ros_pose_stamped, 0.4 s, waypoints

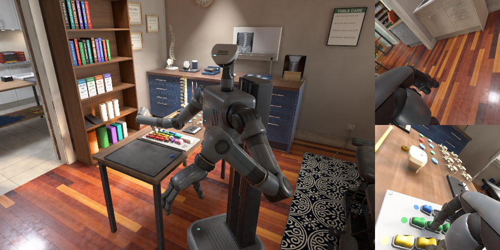R 290 -703 53, -6 -4 -100, -97 -23 7, 12, tips 17 27 123, 25 66 125, 6 44 75, -13 40 67. L 422 454 329, 0 0 -100, -100 0 0, 96, tips 17 13 122, 29 -106 123, 6 -107 125, -18 -107 121. Base. Camera 586 1006 833, -28 -87 -39, -95 31 -1
right_pose: {position: {x: 0.2904, y: -0.7034, z: 0.0528}, orientation: {x: 0.785, y: -0.618, z: -0.010, w: 0.037}}
right_gripper: {position: 0.0118}
right_thumb: {thumb_x: 0.0167, thumb_y: 0.0266, thumb_z: 0.1232}
right_index: {index_x: 0.0252, index_y: 0.0660, index_z: 0.1247}
right_middle: {middle_x: 0.0056, middle_y: 0.0439, middle_z: 0.0748}
right_ring: {ring_x: -0.0131, ring_y: 0.0400, ring_z: 0.0666}
left_pose: {position: {x: 0.4215, y: 0.4543, z: 0.3285}, orientation: {x: -0.708, y: 0.706, z: 0.000, w: 0.000}}
left_gripper: {position: 0.0960}
left_thumb: {thumb_x: 0.0169, thumb_y: 0.0127, thumb_z: 0.1220}
left_index: {index_x: 0.0291, index_y: -0.1060, index_z: 0.1235}
left_middle: {middle_x: 0.0056, middle_y: -0.1069, middle_z: 0.1246}
left_ring: {ring_x: -0.0180, ring_y: -0.1070, ring_z: 0.1210}
base: {forward: 0.0000, left: 0.0000, turn_left: 0.000}

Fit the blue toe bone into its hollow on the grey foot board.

right_pose: {position: {x: 0.2799, y: -0.5631, z: 0.0680}, orientation: {x: 0.883, y: -0.469, z: -0.004, w: 0.033}}
right_gripper: {position: 0.0139}
right_thumb: {thumb_x: 0.0167, thumb_y: 0.0250, thumb_z: 0.1232}
right_index: {index_x: 0.0251, index_y: 0.0676, index_z: 0.1247}
right_middle: {middle_x: 0.0056, middle_y: 0.0440, middle_z: 0.0742}
right_ring: {ring_x: -0.0133, ring_y: 0.0399, ring_z: 0.0660}
base: {forward: -0.0003, left: 0.0000, turn_left: 0.000}
